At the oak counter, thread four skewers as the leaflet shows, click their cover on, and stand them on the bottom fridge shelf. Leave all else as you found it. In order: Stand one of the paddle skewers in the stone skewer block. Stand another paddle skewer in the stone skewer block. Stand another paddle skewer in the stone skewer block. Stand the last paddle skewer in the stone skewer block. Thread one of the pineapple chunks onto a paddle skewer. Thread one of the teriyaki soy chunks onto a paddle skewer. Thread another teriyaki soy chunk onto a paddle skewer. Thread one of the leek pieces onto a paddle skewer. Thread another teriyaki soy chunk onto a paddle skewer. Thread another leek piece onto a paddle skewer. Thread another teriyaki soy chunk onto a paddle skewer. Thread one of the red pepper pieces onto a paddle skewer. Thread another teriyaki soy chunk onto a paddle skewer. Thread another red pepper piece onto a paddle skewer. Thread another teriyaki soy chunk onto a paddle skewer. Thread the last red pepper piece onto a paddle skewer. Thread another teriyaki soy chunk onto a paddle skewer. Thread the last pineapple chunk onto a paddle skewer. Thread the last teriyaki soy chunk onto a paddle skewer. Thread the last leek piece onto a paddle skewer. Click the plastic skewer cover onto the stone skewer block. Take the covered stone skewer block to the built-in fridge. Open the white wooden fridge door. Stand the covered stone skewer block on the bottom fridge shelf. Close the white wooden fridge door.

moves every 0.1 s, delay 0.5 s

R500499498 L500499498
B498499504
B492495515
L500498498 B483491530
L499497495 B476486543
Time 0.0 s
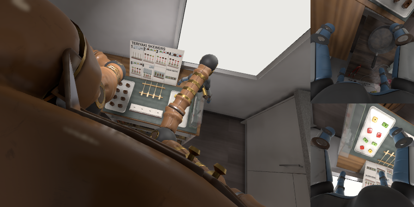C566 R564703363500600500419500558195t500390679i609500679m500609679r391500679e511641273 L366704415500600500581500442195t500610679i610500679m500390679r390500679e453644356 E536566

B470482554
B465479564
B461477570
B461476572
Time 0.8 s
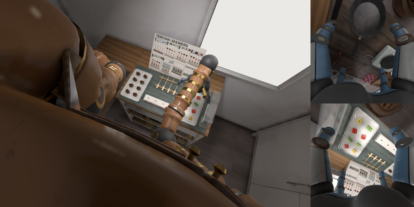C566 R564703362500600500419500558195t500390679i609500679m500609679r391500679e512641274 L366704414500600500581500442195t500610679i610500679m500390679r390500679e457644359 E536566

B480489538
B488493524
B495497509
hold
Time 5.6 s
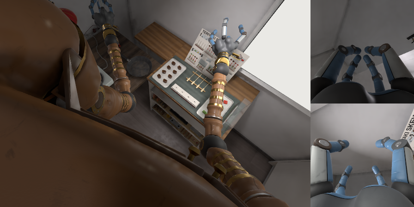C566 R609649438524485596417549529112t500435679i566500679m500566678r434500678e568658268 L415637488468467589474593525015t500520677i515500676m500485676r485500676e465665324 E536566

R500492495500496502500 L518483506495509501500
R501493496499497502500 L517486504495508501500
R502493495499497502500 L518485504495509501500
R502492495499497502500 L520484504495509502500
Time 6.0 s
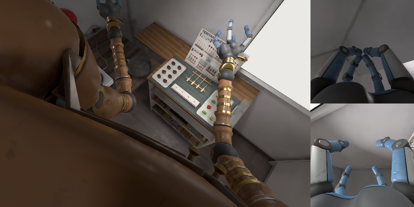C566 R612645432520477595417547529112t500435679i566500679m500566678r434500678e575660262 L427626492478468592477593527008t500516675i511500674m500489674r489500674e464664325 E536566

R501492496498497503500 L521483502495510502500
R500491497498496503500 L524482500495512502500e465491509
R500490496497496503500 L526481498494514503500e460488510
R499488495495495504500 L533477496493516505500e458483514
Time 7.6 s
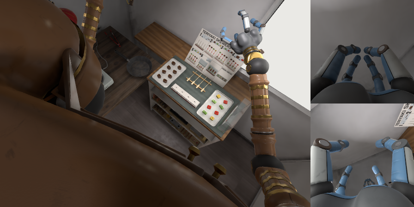C566 R610630422495508600406533492112t500434679i566500679m500566678r434500678e612652251 L487594480563514576466593511021t500520679i520500678m500480678r480500678e412641342 E536566

R505500462483490497500 L532507449487520516500e500462530
R507500459482490497500 L532510450486519517500e506462532
R510501456481491497500 L533513452486517518500e513463533
R512501455481491497500 L535517453485514518500e520464534
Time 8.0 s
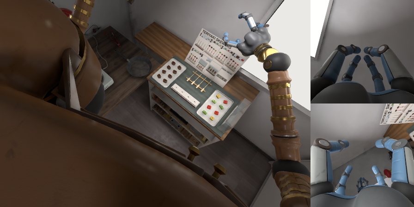C566 R609630412483528595408530475112t500434679i566500679m500566678r434500678e626644247 L504593459579537549452587512021t500520679i520500678m500480678r480500678e402628350 E536566

R513500455482491497500 L536521455485511519500
R515500457482492498500 L538524458485508521500
R515499461483493499500 L541525461487505522500e543468536
R515498466485494500500 L543526463490503522500e550469534
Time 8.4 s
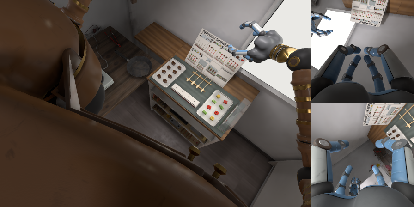C566 R612631395474551582413525457112t500434679i566500679m500566678r434500678e640634241 L517599437576562518435576511021t500520679i520500678m500480678r480500678e401613361 E536566

R513498472486496501500 L545526464494500523500e558470532
R513498478487498502500 L547524465499498524500e569468530
R511499484489499503500 L545520469503497523500e570470524
R509500489491500503500 L540514474507496520500e567472517
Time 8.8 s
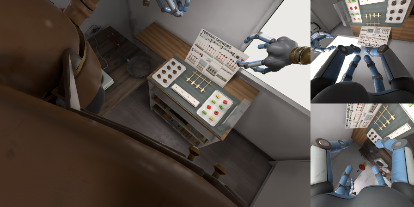C566 R617634376469571563420515443112t500434679i566500679m500566678r434500678e650623235 L532611418555583492417556506021t500520679i520500678m500480678r480500678e410600374 E536566

R505501493493501503500 L533509479509496516500e560474511
R503501496494501503500 L527505483510497512500
R500500497496501502500 L518502488508498507500
R499499499 L507500494504499503500
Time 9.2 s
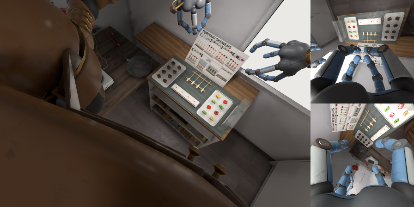C566 R623634364465581547422502437112t500434679i566500679m500566678r434500678e656614233 L551622404524596486403524502021t500520679i520500678m500480678r480500678e433586388 E536566

hold
hold
hold
hold
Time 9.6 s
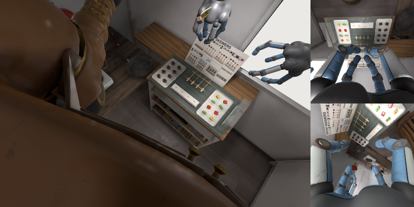C566 R625635361461584539421492439112t500434679i566500679m500566678r434500678e656610235 L564627396501600499400501498021t500520679i520500678m500480678r480500678e457575394 E536566

hold
R499499498 L499499498
hold
hold
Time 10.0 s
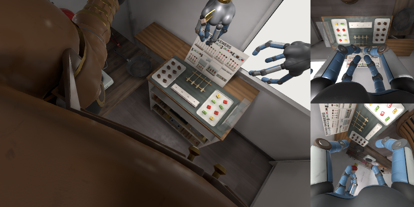C566 R625635361461584538421491439112t500434679i566500679m500566678r434500678e657610235 L565627396500600501400500497021t500520679i520500678m500480678r480500678e462574394 E536566

hold
E491494
E467476
E436452
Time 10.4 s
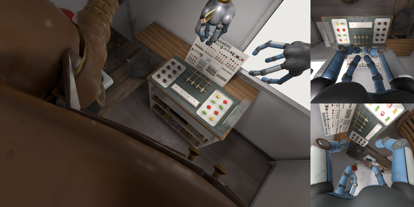C566 R625635361461584538421491439112t500434679i566500679m500566678r434500678e657610235 L565627396500600501400500498021t500520679i520500678m500480678r480500678e461574394 E536566

E410434
E402428
E417439
E448461
hold
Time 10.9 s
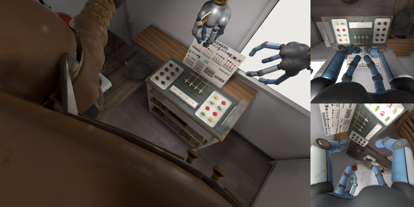C564 R620635366460584537424491436112t500434679i566500679m500566678r434500678e657610241 L558627398500600500400500493021t500520679i520500678m500480678r480500678e455574392 E534565

hold
hold
hold
hold
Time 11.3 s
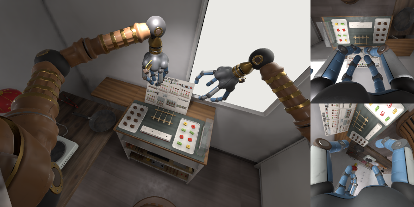C548 R564639395449584519453491412112t500434679i566500679m500566678r434500678e645614294 L495631402500600500410500456021t500520679i520500678m500480678r480500678e401578357 E512548

hold
L500500498
R500501498 L500502498
R500505498e499501504 L500505498e503506502
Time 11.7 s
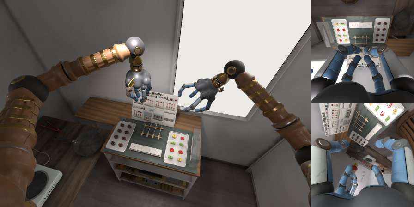C544 R549640399448584514461491408112t500434679i566500679m500566678r434500678e639615305 L480632399500600500414500449021t500520679i520500678m500480678r480500678e391579347 E507545

R499509498e499506504 L499508499e503510502
R499512499e498512504 L499512499e503514502
R500515499e497516504 L500516499e503517502
R500519499e498518504 L500519499e503520502
R500522499e497521503 L500522498e503523501
R500525498e496523502 L499525498e503525501
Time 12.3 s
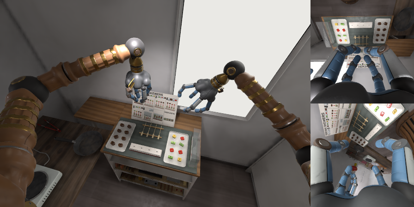C544 R550641399448584514461491408112t500434679i566500679m500566678r434500678e639614305 L480633399500600500414500449021t500520679i520500678m500480678r480500678e391579347 E507545

R499522498e497521503 L499522498e503522501
R499520498e498520504 L499520498e503521502
R500520498e498520504 L500520498e503522502
R500522498e497522503 L500522499e504524502
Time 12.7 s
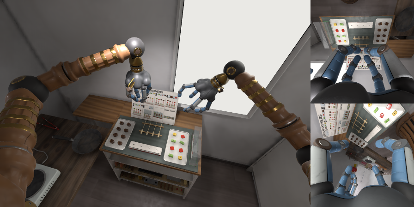C544 R549641399448584514461491408112t500434679i566500679m500566678r434500678e640613305 L480633399500600500414500449021t500520679i520500678m500480678r480500678e391578347 E507545

R500520499e497520504 L500520499e504522502
R499519499e497519504 L500520499e503521502
R499518499e498518504 L499519498e503520502
R500520498e498520504 L499520498e503521501
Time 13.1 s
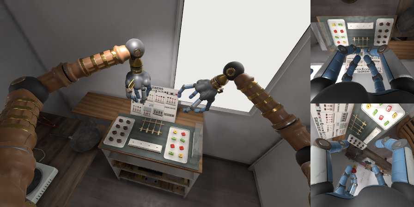C544 R549642399448584514461491408112t500434679i566500679m500566678r434500678e639614305 L480634399500600500414500449021t500520679i520500678m500480678r480500678e391578347 E507545

R500521498e497521503 L499521499e503523502
R500520499e497520503 L500520499e503522502
R500519499e497519504 L500518498e503520502
R499520498e497520503 L500520498e503521502
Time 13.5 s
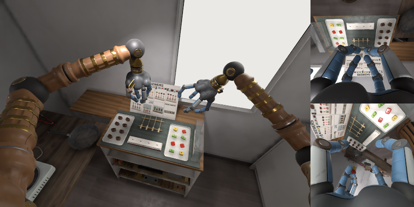C544 R549642399448584514461491408112t500434679i566500679m500566678r434500678e639614305 L480634399500600500414500449021t500520679i520500678m500480678r480500678e391579347 E507545

R499518498e498518504 L500518499e503520502
R500519499e498519504 L500519499e503521502
R500521499e497521503 L499521499e503523501
R499520499e497520503 L499521499e503522501
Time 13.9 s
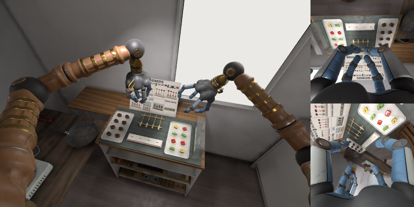C544 R550642399448584514461491408112t500434679i566500679m500566678r434500678e639615305 L480634400500600500414500449021t500520679i520500678m500480678r480500678e391579347 E507545

R499518499e498518503 L500518498e503519501
R500518498e498518503 L500518498e503519502
R500517498e498518503 L500517499e503519502
R500518499e498519503 L499518499e503520501
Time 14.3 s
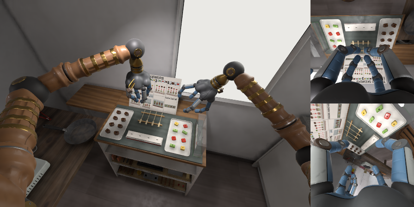C544 R550642399448584514461491408112t500434679i566500679m500566678r434500678e639614305 L480634400500600500414500449021t500520679i520500678m500480678r480500678e391579347 E507545

R500520499e498519503 L500520498e503521501
R500519499e498519503 L500519498e503521501
R500517499e498518504 L500517499e503520502
R499518498e498519504 L499519499e503521501
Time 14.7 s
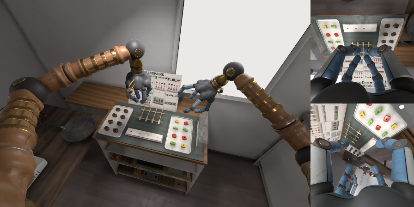C544 R549642399448584514461491408112t500434679i566500679m500566678r434500678e639615305 L480634400500600500414500449021t500520679i520500678m500480678r480500678e391579347 E507545

R499521498e497521503 L499521499e503522501
R500521499e497520503 L500520499e503521501
R500518499e498519503 L500518499e503519502
R500519499e498519503 L500519498e503521501
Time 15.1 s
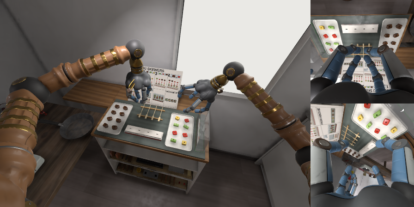C544 R550642399448584514461491408112t500434679i566500679m500566678r434500678e639615305 L480634399500600500414500449021t500520679i520500678m500480678r480500678e391579347 E507545

R499518498e498519503 L500519498e503521501
R499516499e498518504 L499517499e503519502
R500513499e499516505 L499513499e503517502
R500510499e499512504 L500510499e503513502
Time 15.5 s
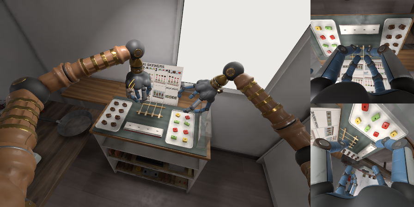C544 R550642399448584514461491408112t500434679i566500679m500566678r434500678e639615305 L480634400500600500414500449021t500520679i520500678m500480678r480500678e391579347 E507545

R500506499e498507503 L500506499e503508502
R500503498e497503503
hold
hold
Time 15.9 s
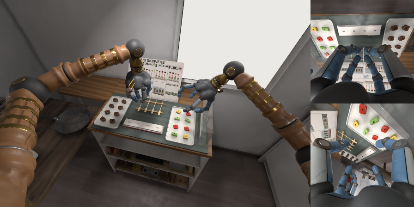C544 R549641399448584514461491408112t500434679i566500679m500566678r434500678e639614305 L480633400500600500414500449021t500520679i520500678m500480678r480500678e391578347 E507545

hold
L499508509500500501500
L498515519500500502500
L497522528500500503500
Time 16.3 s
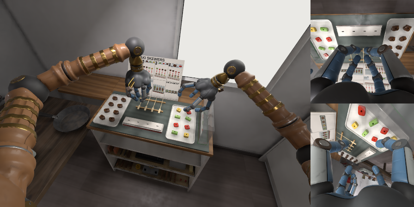C544 R550640399448584514461491408112t500434679i566500679m500566678r434500678e640614306 L480632400500600500414500449021t500520679i520500678m500480678r480500678e391579348 E507545

L496526534501499504500
L496527536502499505500e523501510
L496527536503500505500
L496525534503500505500
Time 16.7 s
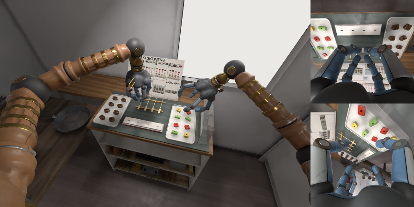C544 R550640399448584514461491408112t500434679i566500679m500566678r434500678e640615306 L480634403499600500414499449021t500520679i520500678m500480678r480500678e392579348 E507545

R499499499 L496523532502500504500
L496521529502500503500
L496521526503500503500
L497520522503500503500
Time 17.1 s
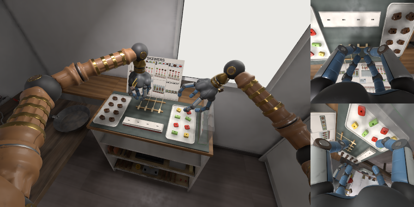C544 R550640399448584514461491408112t500434679i566500679m500566678r434500678e640615305 L478646418493600500415494448021t500520679i520500678m500480678r480500678e400581352 E507545

L498519518502500503500e524503506
L499518513502500502500
L500517509
L500516505
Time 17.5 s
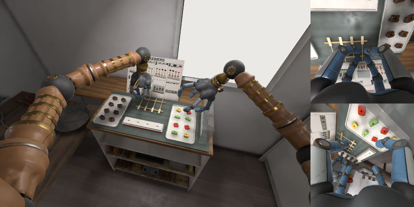C544 R549640399448584514461491408112t500434679i566500679m500566678r434500678e639615305 L476656432487599501415490448021t500520679i520500678m500480678r480500678e410583355 E507545

L500514503
L500510501
L500507500
L500504500
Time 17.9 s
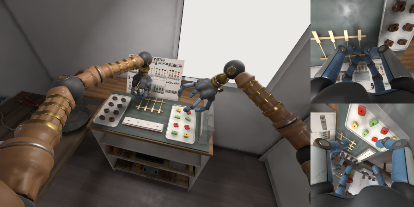C544 R549640399448584514461491408112t500434679i566500679m500566678r434500678e639615305 L475665439483599503416487448021t500520679i520500678m500480678r480500678e418585357 E507545

L500502499
hold
hold
L499499499
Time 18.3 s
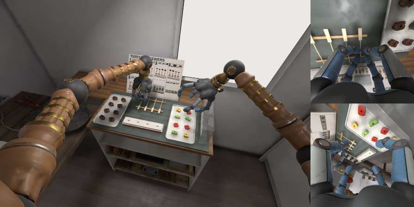C544 R549640399448584514461491408112t500434679i566500679m500566678r434500678e639615305 L475671441483599503416488448021t500520679i520500678m500480678r480500678e421588357 E507545

hold
hold
hold
hold
L499499498
